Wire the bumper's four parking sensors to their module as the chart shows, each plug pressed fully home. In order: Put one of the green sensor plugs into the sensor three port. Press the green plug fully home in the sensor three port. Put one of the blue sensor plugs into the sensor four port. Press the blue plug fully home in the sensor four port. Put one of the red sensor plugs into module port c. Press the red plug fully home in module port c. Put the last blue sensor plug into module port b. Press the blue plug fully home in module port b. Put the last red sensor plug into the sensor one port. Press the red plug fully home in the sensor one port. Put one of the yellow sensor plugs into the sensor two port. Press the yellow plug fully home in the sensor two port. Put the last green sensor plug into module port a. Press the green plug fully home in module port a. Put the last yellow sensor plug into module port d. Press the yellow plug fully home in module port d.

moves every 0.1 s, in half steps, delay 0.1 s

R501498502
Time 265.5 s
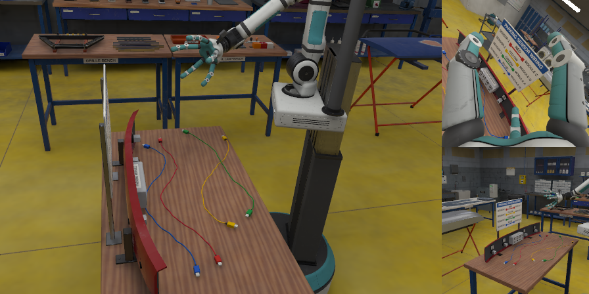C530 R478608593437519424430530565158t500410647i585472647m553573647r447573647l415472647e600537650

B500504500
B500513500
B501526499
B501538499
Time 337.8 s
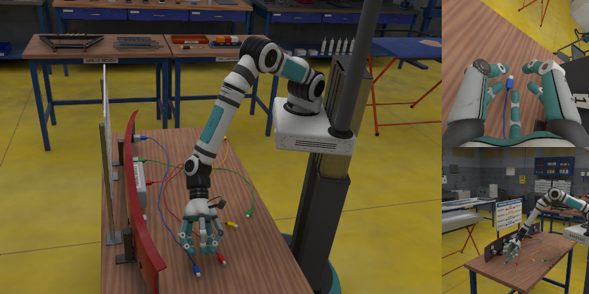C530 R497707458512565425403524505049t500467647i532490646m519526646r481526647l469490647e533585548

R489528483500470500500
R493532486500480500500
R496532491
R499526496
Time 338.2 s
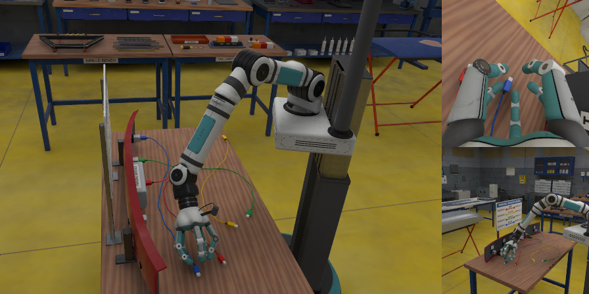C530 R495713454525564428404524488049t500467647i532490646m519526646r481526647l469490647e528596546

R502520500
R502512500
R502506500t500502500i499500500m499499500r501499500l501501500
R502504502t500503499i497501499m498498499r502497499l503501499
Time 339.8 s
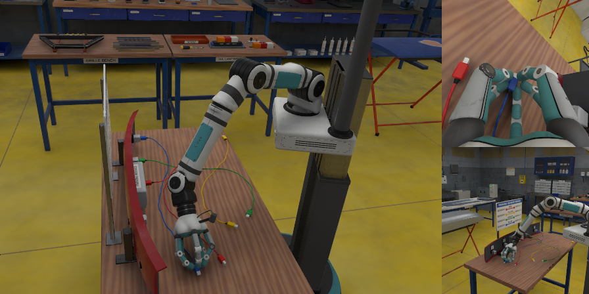C530 R494719454525564427404524488022t500480643i517495642m510513642r491518643l482491643e527601546

R502468500
R502460500
R502458502
R502460502
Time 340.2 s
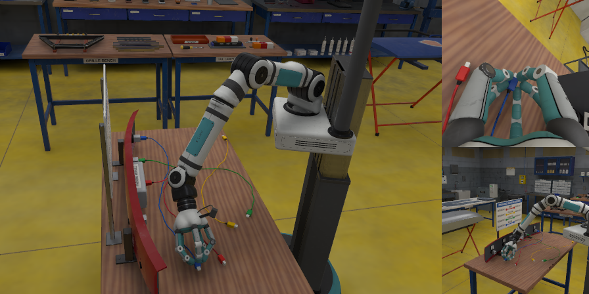C530 R494713454525564427404524488021t500481643i516495642m510513641r491518643l482491643e528596546

R502468502
R503482503
hold
hold
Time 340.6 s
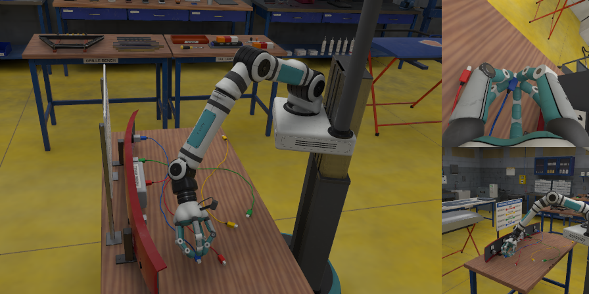C530 R494707454525564428404524488021t500481643i516495642m510513641r491518643l482491643e529592548

hold
R504494509500504500500
R508490520500512500500t500501500i498501499m499498499r501493497l504505497
R511484541500528502500l505505497
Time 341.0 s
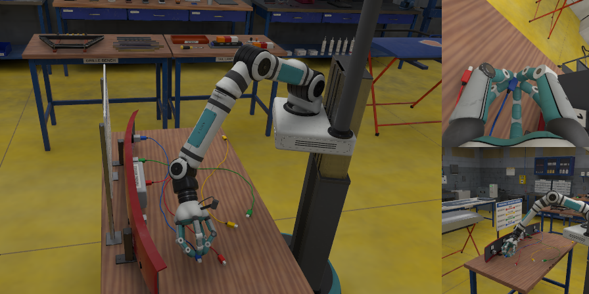C530 R494706455524564427403524490021t500481643i516495642m510513641r491518643l482491643e529591548

R513480562500542502500i498501499
R510480576500550500500t500501499
R504484581502552498500
R500488582502552500500
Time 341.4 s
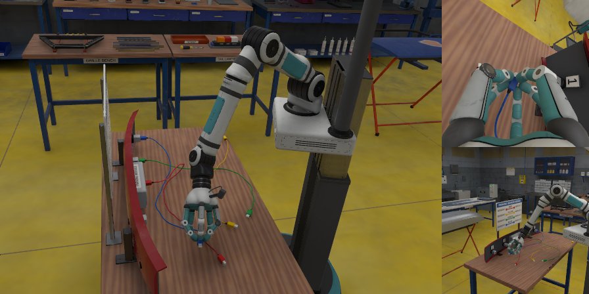C530 R495703469500564423405524520018t500482642i514496641m509512641r493518643l484490643e534578553

R498490584500554500500
R493490585500554500500
R487490585502554500500
R483492586502554500500
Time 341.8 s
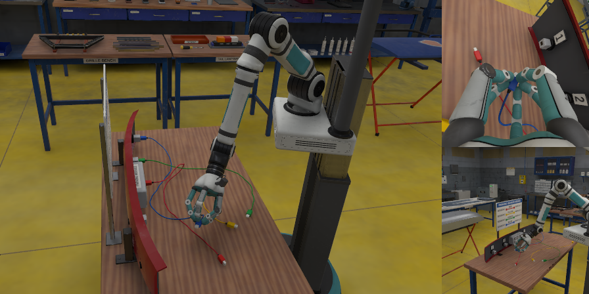C530 R493701487471565430420524555018t500483642i514496641m509512641r493518643l484490643e540568558

R479494585500554500500
R475496585500554500500
R469496583500554500500
R463498584500554500500
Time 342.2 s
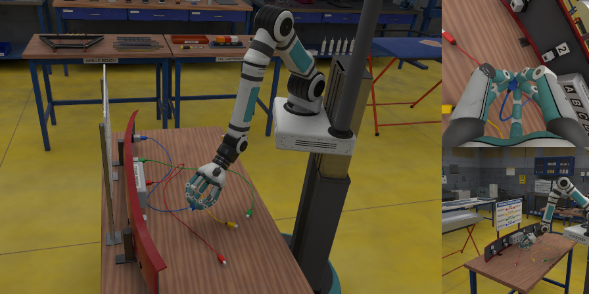C530 R488701506447566447448524582018t500483642i514496641m509512641r493518643l484490643e544563561

R455498584500552502500
R442502583500550502500
R431508581500546500500
R420512566500534500500
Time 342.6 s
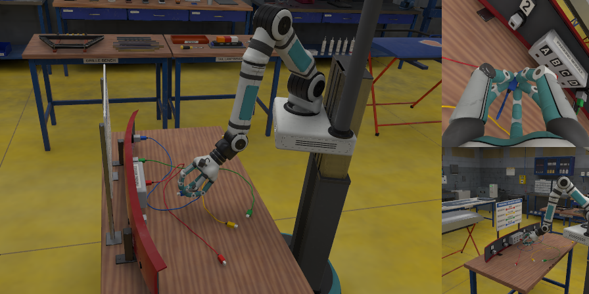C530 R477701525431566470481524595018t500483642i514496641m509512641r493518643l484490643e543562563

R413516550500522502500
R424516528500512502500
R442512510
R465506500
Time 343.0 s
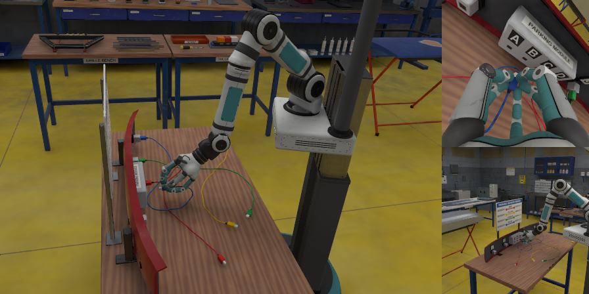C530 R459705534427566480494524597018t500483642i514496641m509512641r493518643l484490643e533568566

R480502500
R490498498
R496498499
hold
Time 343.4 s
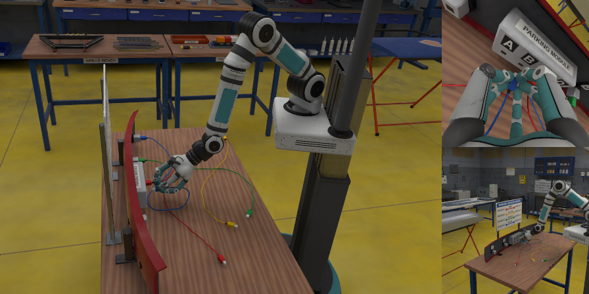C530 R456706533427565480494524597018t500483642i514496641m509512641r493518643l484490643e532570566

hold
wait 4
R498500500500502502500
R492502498499502504500
R486502497499502506500
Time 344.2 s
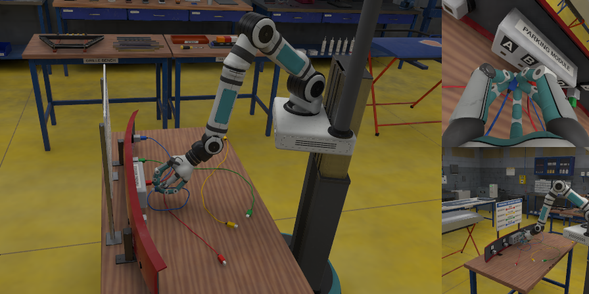C530 R455706533427565480495524597018t500483642i514496641m509512641r493518643l484490643e531570566

R482500498498504508500
R486500499
R490498498
R492496498
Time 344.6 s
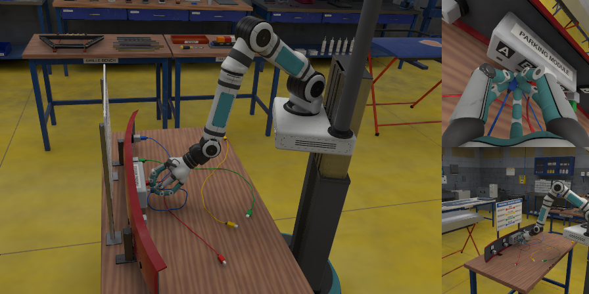C530 R451707532424562481496524597018t500483642i514496641m509512641r493518643l484490643e530573565

R492496500
R494498501
R494498499
R496498499
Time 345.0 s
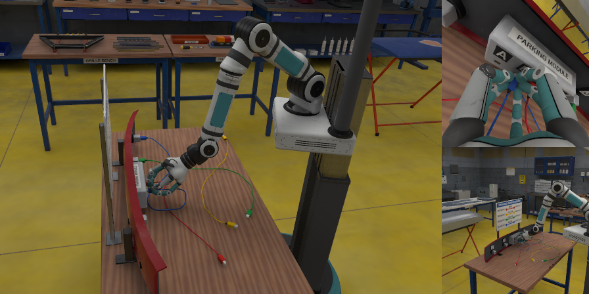C530 R449707532424562481496524597018t500483642i514496641m509512641r493518643l484490643e529573565

R496496501
R496498501
hold
hold
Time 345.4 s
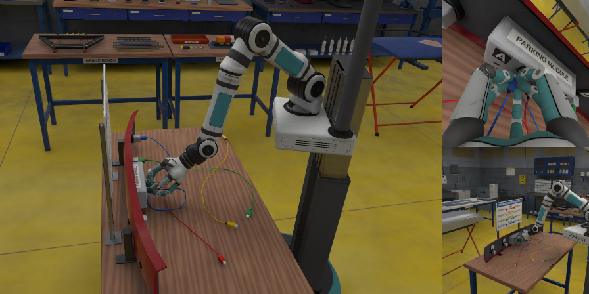C530 R449707532424562481496524597018t500483642i514496641m509512641r493518642l484490642e529574565

hold
hold
R498496500497502512500
R496494499496504520500
R496494499496504516500
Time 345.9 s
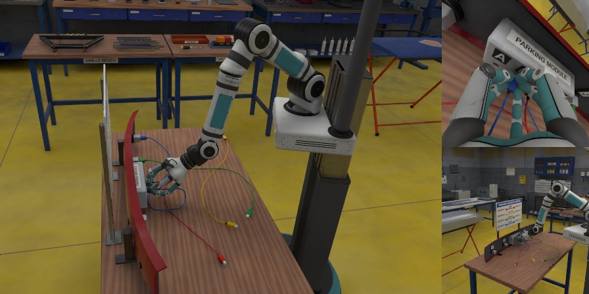C530 R449707532421558481495525597018t500483642i513496640m509512641r493518642l484490642e529574564

hold
R496496501
hold
hold
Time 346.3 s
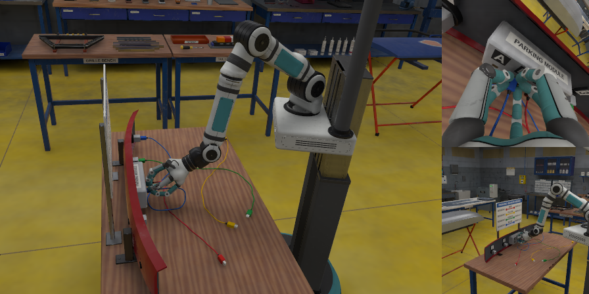C530 R448706531418555482496526597018t500483642i514496640m509512641r493518642l484490642e528576563

R498496502498498510500r500494498l503505498
R500494500496498520500t500497501i503499501m502502501r498497499l500504499
R502492500495498523500t500492503i509497504m505508504r494502502l494501502
R503488503493496523500t500489505i514495506m508512506r492506504l489500504
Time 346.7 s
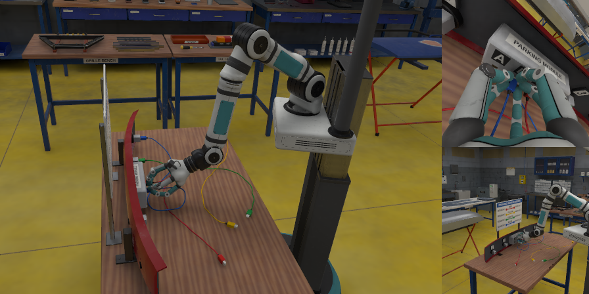C530 R448705531414547480493527596021t500481642i515495641m509512641r492518643l482490643e528578562

R507488504493496523500t500491504i512496505m507511505r492506504l490500504
R511490505495498521500r493505503l491500503
R517496506497498516500i505498502m502503501r497502501l496500501
R519500506t500502500i499500500m499498500r501498500l501501500
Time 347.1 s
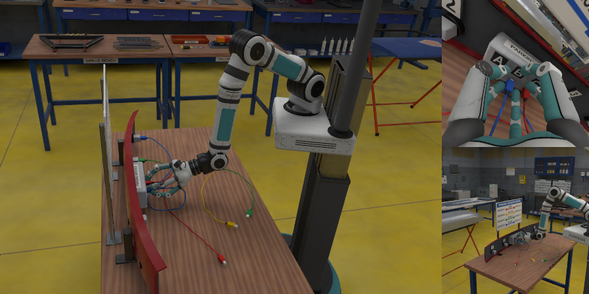C530 R450703532409533477486529595043t500471647i527491646m517524647r483524647l471491647e525583560

R523504507t500501500i499500500m500499500r501499500l502501500
R523506507t500505499i494502498m497495498r504495498l506502498
R515506505t500502500i499500500m499499500r501499500l501500500
R505504503t500504500i496501500m497497500r502496500l504501500
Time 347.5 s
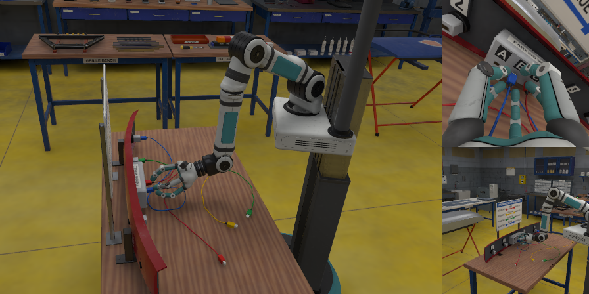C530 R454705533408531476485529594037t500474646i525492646m516521646r484522646l474492646e525584558

R502504502t500504501i497501501m498498501r502497501l503501501
R502504502t500505500i496501500m498496500r503496500l504501500
R502504502t500505500i495502500m497496500r503496500l505502500
Rt500502499i498501499m499499499r501498499l502501499
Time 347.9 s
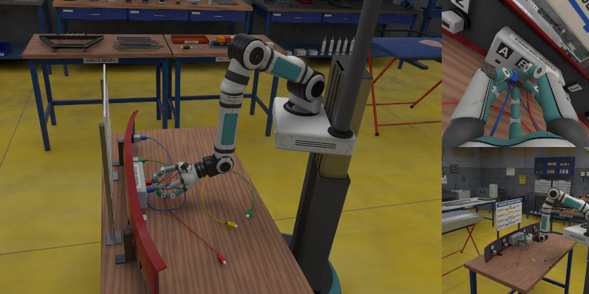C530 R454706533408531476485529594029t500479647i522493647m513518647r487518647l477493647e525586558

R500500500t500505498i494502497m496495497r504495497l506502497
R494500499t500501500i499500500m500499500r501499500l501500500
R490498500t500501500i499500500m500499500r501499500l501500500
R488496499t500503498i496501498m498497498r503496498l504501498
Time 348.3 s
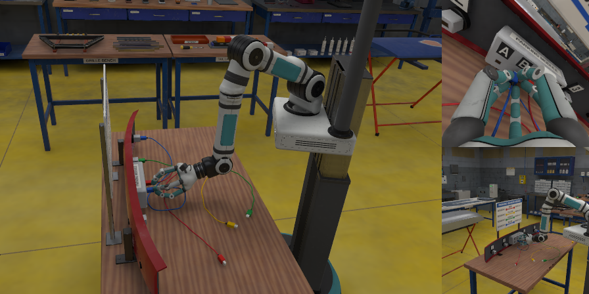C530 R453707533408532476486529595022t500482646i518494646m511516646r489515646l481494646e524586558

R484492497500500502500t500507496i490503495m494492495r506492495l510503495
R481492494t500507496i489504494m493491494r507491494l512504494
R481492494i493503497m495494497l509503496
R477490495m498497499r504494497
